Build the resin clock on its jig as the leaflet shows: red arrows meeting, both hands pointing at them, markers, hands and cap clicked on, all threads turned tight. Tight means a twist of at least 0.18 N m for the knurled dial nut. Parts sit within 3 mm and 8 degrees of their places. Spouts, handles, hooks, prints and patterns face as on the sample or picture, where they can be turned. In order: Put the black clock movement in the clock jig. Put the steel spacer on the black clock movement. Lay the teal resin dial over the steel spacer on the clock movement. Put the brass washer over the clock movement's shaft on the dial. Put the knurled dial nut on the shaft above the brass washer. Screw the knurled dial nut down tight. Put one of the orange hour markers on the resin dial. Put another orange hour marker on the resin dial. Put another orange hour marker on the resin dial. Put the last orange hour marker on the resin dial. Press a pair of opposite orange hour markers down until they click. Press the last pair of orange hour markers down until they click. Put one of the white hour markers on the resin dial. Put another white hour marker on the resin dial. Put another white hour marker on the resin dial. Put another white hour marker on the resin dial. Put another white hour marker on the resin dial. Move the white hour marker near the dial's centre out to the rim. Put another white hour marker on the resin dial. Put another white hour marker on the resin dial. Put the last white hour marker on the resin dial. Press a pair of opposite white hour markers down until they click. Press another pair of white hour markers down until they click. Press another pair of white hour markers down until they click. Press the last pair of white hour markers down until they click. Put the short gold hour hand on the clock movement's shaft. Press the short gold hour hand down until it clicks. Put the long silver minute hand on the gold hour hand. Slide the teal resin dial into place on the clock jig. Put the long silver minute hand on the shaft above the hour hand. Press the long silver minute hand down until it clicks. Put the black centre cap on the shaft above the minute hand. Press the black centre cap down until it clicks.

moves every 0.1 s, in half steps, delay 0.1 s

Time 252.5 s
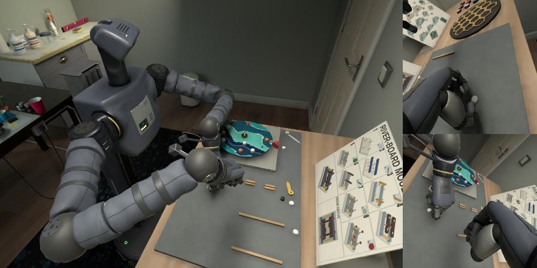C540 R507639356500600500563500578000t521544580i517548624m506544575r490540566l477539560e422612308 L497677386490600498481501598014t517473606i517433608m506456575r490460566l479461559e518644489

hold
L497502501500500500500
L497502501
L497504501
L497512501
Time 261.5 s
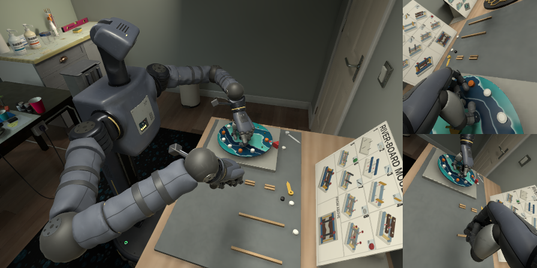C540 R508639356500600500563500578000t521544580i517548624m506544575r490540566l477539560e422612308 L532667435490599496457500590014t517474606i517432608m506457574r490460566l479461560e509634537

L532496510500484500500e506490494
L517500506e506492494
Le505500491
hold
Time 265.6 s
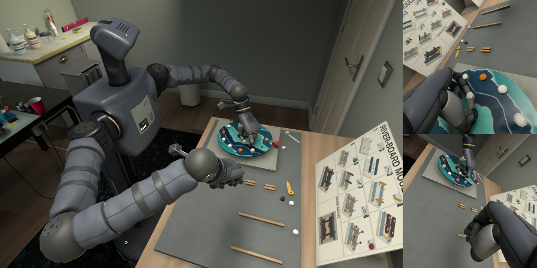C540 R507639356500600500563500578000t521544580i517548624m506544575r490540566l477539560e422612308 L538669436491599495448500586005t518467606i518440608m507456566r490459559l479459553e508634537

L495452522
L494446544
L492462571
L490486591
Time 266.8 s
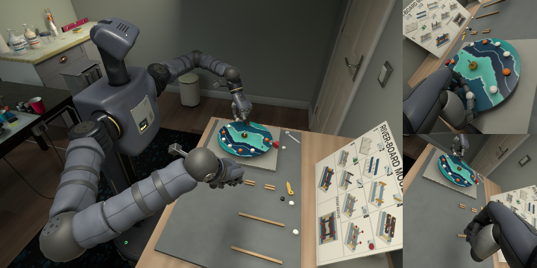C540 R508639356500600500563500578000t521544580i517548624m506544575r490540566l477539560e422612308 L535668472491599495448500586005t517467606i518440607m507456566r490459559l479459553e484624564

hold
hold
L497502501
hold
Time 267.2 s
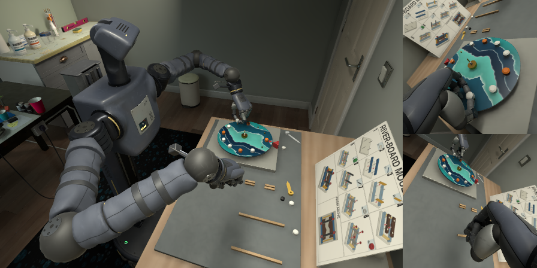C540 R507639356500600500563500578000t521544580i517548624m506544575r490540566l477539560e422612308 L535668472491599495448500586005t517467606i518440607m507456566r490459559l479459553e484624564

L499508502
L501512503
L499516502
L498518499
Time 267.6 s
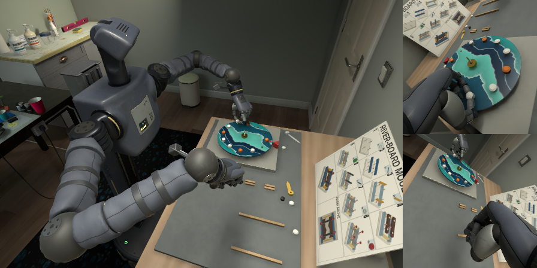C540 R507639356500600500563500578000t521544580i517548624m506544575r490540566l477539560e422612308 L535669472491599495448500586005t517467606i518440607m507456566r490459559l479459553e484624564

L497518501
L497514501
L497508501
hold
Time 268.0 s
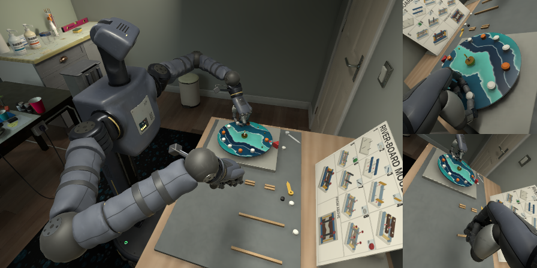C540 R507639356500600500563500578000t521544580i517548624m506544575r490540566l477539560e422612308 L535672472491599495448500586005t517467606i518440607m507456566r490459559l479459553e484625564

hold
Li500502500
Lt500500501i500501500
Lt500502500i500499500
Lt500504501i500497499
Lt500504500i500496499
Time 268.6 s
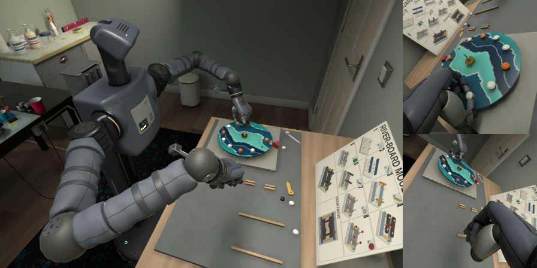C540 R507639356500600500563500578000t521544580i517548624m506544575r490540566l477539560e422612308 L535672472491599495448500586006t517468606i518440608m507456566r490459559l479459553e484625564

Lt500505500i499494500m500500502r500500502l500500501
Lt500502500m500501505l500500503
Lt500501500m500500505
Lm500501505r500500502
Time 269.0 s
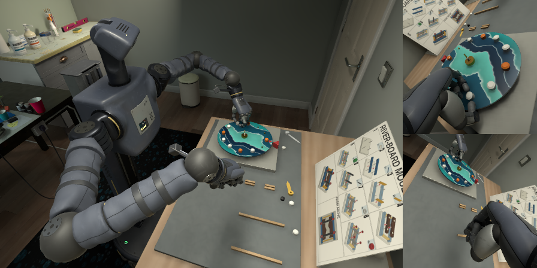C540 R507639356500600500563500578000t521544580i517548624m506544575r490540566l477539560e422612308 L535672472491599495448500586014t517473606i517434607m507456568r491459561l478459555e484625564

Ll500500502
L500490500m500500502r499500502
L503472497500502500500r499500502
L522464484500510500500m500500501r500500502l500501501
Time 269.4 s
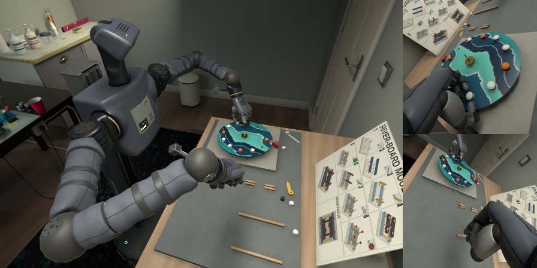C540 R507639356500600500563500578000t521544580i517548624m506544575r490540566l477539560e422612308 L536671472491599495448500586014t517473606i517433607m507457573r490459563l478459558e485624564

L552468462500518500500r500500502e570522445
L577480443500524500500e591528420
L588492436500528500500r500501501l501500501e597528401
L589498434500528500500r500501501l501500501
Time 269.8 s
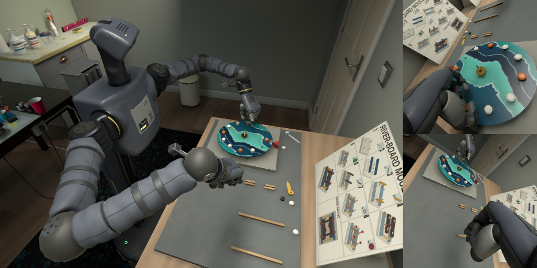C540 R507639356500600500563500578000t521544580i517548624m506544575r490540566l477539560e422612308 L548665463490599496461500592014t517473606i517433607m507457574r490459565l478460559e500629550

L588498436500528500500
L588504436499528497500l500501501
L588512436499526497500
L580524442501524498500
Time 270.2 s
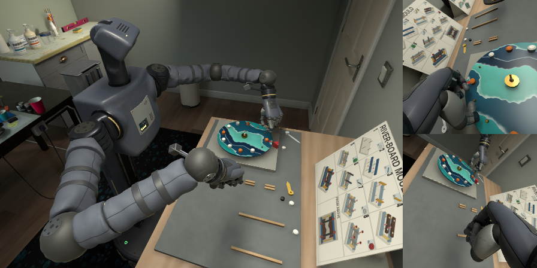C540 R507639356500600500563500578000t521544580i517548624m506544575r490540566l477539560e422612308 L567665449489599498481500598014t517473606i517433607m507457574r490460566l479461560e515632526

L567540450501522498500
L552552462501520498500
L535550478
L518542489
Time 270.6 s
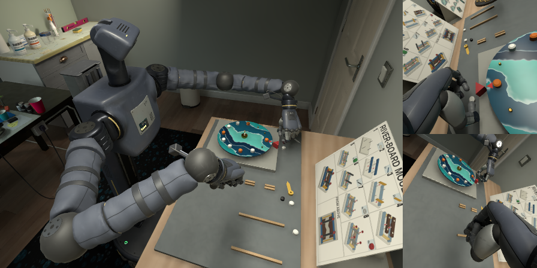C540 R508639356500600500563500578000t521544580i517548624m506544575r490540566l477539560e422612308 L581673438489599500497500600014t517473606i517433607m507457574r490460566l478461560e521632503

L505526497501500498500
hold
hold
hold
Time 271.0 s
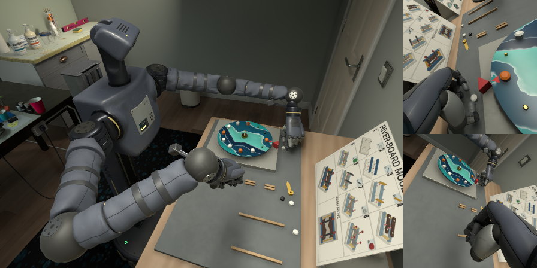C540 R507639356500600500563500578000t521544580i517548624m506544575r490540566l477539560e422612308 L583678437489599500498500600014t517473606i517433607m507457574r490460566l478461560e521632501

hold
L495510503
L496520501
L494524500
L494522500
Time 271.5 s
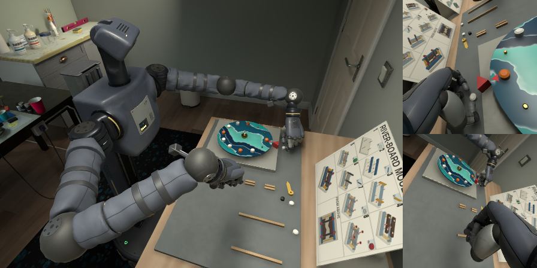C540 R507639356500600500563500578000t521544580i517548624m506544575r490540566l477539560e422612308 L583680437489599500498500600014t517473606i517433607m507457574r490460566l478461560e520634500

L494518500
L494512500
L493506502
L495504503
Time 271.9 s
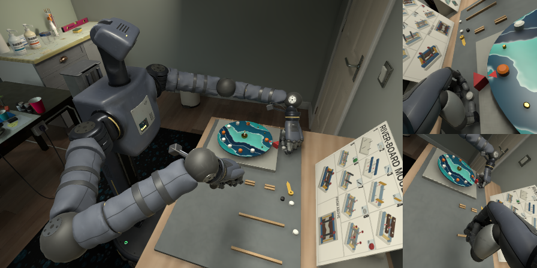C540 R507639356500600500563500578000t521544580i517548624m506544575r490540566l477539560e422612308 L583683437489599500498500600014t517473606i517433607m507457574r490460566l478461560e520635500

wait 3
L495506503i500500501
hold
Lt500501501
hold
hold
Lt500495500i500505500
hold
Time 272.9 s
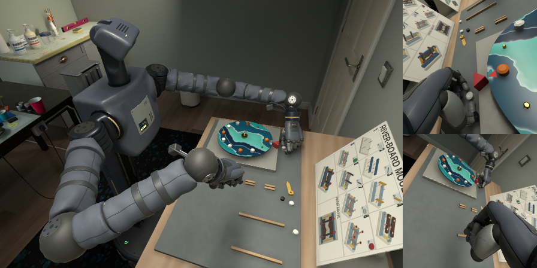C540 R507639356500600500563500578000t521544580i517548624m506544575r490540566l477539560e422612308 L583683437489599500498500600014t517473606i517433608m507457574r490460566l478461560e520635500

hold
Li501505500
hold
Lt500497500
